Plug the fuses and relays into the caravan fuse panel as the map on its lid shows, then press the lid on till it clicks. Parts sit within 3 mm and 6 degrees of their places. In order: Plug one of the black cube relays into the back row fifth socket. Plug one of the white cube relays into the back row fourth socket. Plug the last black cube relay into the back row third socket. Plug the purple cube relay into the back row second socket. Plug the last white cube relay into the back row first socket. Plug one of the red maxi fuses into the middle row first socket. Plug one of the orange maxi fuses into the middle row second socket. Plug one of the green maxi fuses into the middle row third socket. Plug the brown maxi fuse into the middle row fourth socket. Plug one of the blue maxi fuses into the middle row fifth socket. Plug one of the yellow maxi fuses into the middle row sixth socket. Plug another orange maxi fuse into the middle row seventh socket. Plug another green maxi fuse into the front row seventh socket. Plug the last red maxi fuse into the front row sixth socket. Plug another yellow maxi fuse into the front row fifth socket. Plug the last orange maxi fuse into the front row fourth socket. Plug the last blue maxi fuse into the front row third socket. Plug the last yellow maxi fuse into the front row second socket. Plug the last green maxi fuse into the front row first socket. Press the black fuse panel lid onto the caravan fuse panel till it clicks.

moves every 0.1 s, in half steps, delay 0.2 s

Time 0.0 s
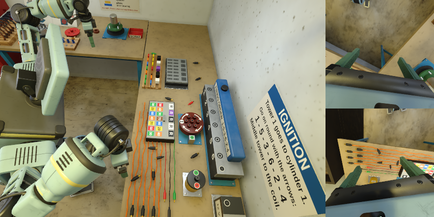C554 R473664312501600500469500595110e418634264 L406669498499600500470500595110e331632492

hold
B503502496
B511507485
B523513470
B534518455
B543523444
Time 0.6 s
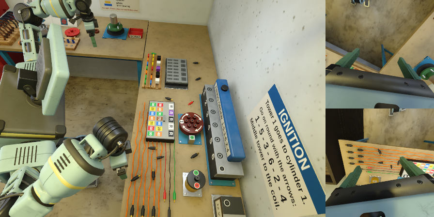C554 R472664310501600500472500596110e417634264 L411669498500600500473500596110e335632494

B549526436
B553528430
B555528429
B554527429
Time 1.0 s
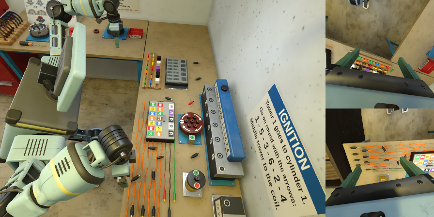C554 R477664303501600500489500599110e414634267 L450669499499600500490500600110e370632507

B550525435
B543523443
B535519453
B525513467
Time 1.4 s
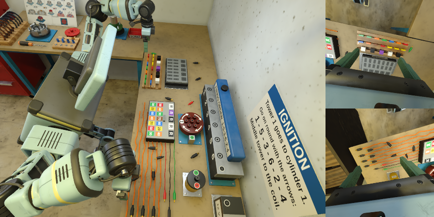C554 R481664293501600500512500599110e410634272 L498670490499600500513500599110e428632516

B513507482
hold
hold
hold
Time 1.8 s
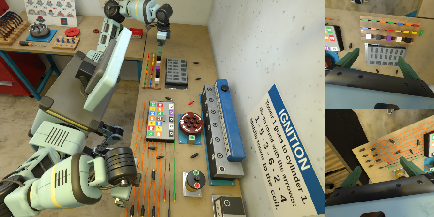C554 R481664289500600500518500598110e409634273 L512670485499600500519500598110e443632515

hold
hold
hold
hold
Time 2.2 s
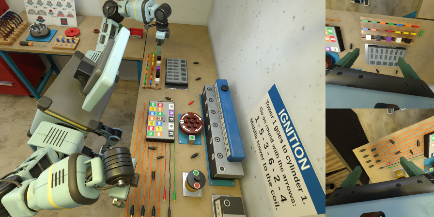C554 R480664289501600499518500598110e409634273 L511670485499600500519500598110e442632515

hold
hold
L499518498500518500500
L496542497500540500486
L495572498500566500500
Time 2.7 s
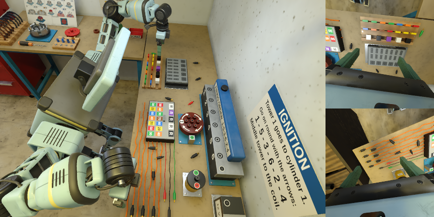C554 R480664289501600499518500598110e409634273 L511669485499600500519500598110e442632515

L492592497500588500460
L491604496500600500460
L493606495500602500460
L495604496500600500471
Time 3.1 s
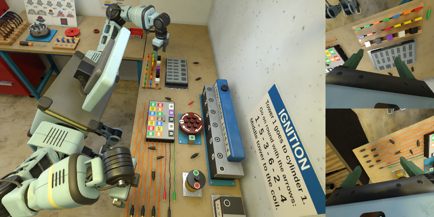C554 R480664289501600499518500598110e409634273 L510684484500600500562500579082e445642523

L495598498500594500500
L497572499500570500500
L497546499500546500500
L499522498500522500500
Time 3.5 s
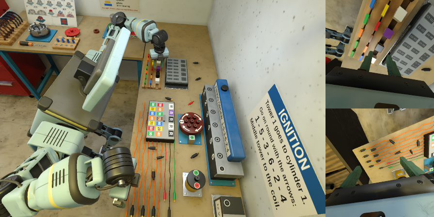C554 R480664289501600499518500598110e409634273 L508706484500600500599500516039e448658531

L500506500500506500500
hold
hold
L500514500
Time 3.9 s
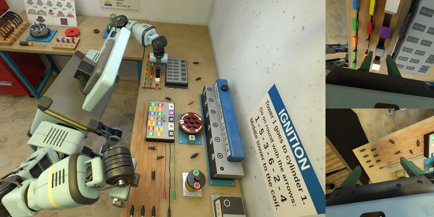C554 R480664289501600499518500598110e409634273 L508712484500600500600500495039e449662533

L499528498
L499538498
L500538500
L500526500
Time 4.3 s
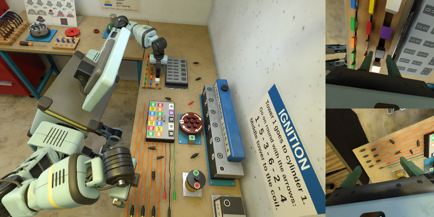C554 R480664289501600499518500598110e409634273 L508716483500600500600500495039e449663533

L500512500500500500462
L500504500
hold
hold
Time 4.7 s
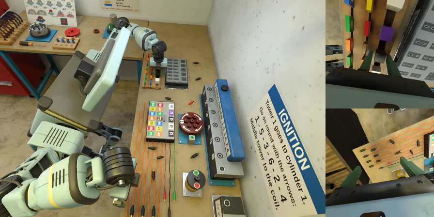C554 R480664289501600499518500598110e409634273 L508721483500600500600500495032e450665534

L500496500
L500480500
L504460498499496498500
L524434494499476498500
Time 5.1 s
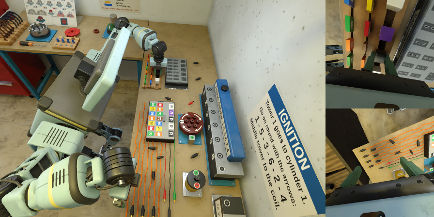C554 R480664289501600499518500598110e409634273 L508721483499600500600501495027e450665534

L546420489500452500500
L574440482501426502500
L596474477500406500500
L605494477499398498500
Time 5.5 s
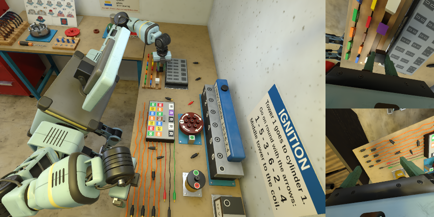C554 R480664289501600499518501598110e409634273 L515706482500600500598500521027e452655529

L605500477499396498500
L604502475499396498500e576490426
L601506477499402498500e581526444
L579520483499420498500e565538464
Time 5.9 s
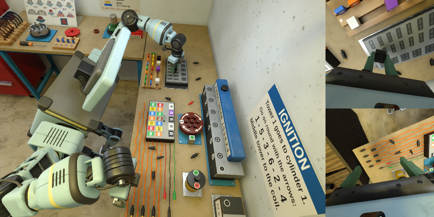C554 R480664289501600499518501598110e409634273 L537705477499600500556500583027e466641511

L553530490499444498500e544532477
L526528498499470498500e524526494
L507524501500490500500e512520505
L501514502e504512507
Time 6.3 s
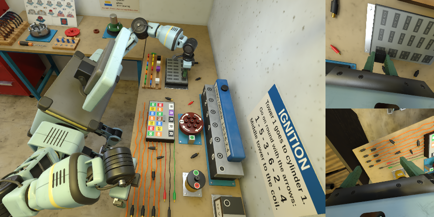C554 R480664289501600499518501598110e409634273 L553709473500600500507500600027e480647501

hold
hold
hold
L501506502
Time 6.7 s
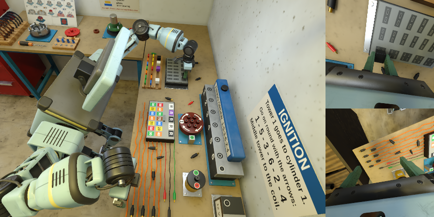C554 R480664289501600499518500598110e409634273 L553711473500600500505500600027e482650502

L502512504
L501516502
L500514500
L500510500
hold
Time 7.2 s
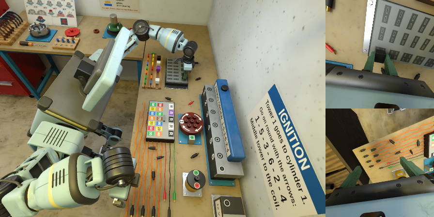C554 R480664289501600499518500598110e409634273 L553713473500600500505500600027e482651502

hold
L500518500
L500530500
L500538500
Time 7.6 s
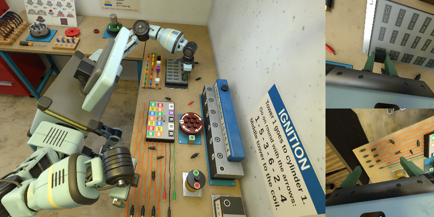C554 R480664289501600499518500598110e409634273 L553714473500600500505500600027e482651503

L500544500
L501544502
hold
L500522500
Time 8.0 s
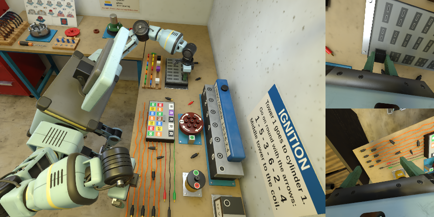C554 R480664289501600500518500598110e409634273 L553716473501600500505500600027e483652503

L500508500
L500506500
L500504500500500500500
hold
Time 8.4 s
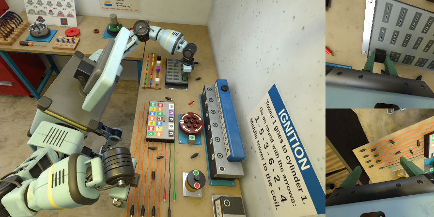C554 R480664289501600499518500598110e409634273 L553716473500600500505500600027e483652503

hold
L500504500500500500510
L500504500500500500506
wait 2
L500490500
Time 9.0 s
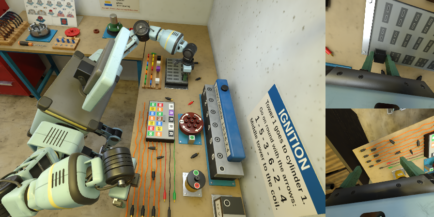C554 R480664289501600499518500598110e409634273 L553717473500600500505500600033e483652503

L500472500
L480460497500520500500
L444458493500554500500
L415470493500582500503
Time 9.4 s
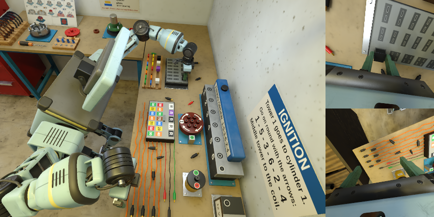C554 R480664289501600499518500598110e409634273 L553714474500600500505500600033e482651503

L401492491501596502500
L393506490501604502505
L392508489500606500500
L395512489501602502500
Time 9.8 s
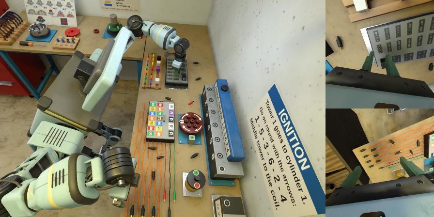C554 R480664289501600499518500598110e409634273 L537708472500600500556500583033e472650513

L398518490501600502500
L417522492501580502500
L448526496499550503500
L477520499499524503500
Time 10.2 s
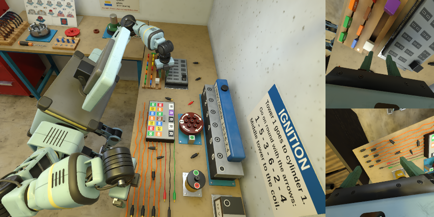C554 R480664289501600500518500598110e409634273 L514711469501600500598499519038e461657525

L493510499
hold
hold
L500512500
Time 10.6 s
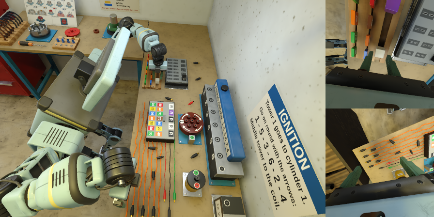C554 R480664289501600499518500598110e409634273 L507714469500600500600500495038e459661529

L498522501
L498528501
L500528500
L500520500
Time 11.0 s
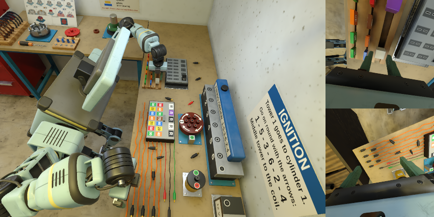C554 R480664289501600499518500598110e409634273 L507717469499600500600501495038e459662529

L501510502502500499462
hold
hold
hold
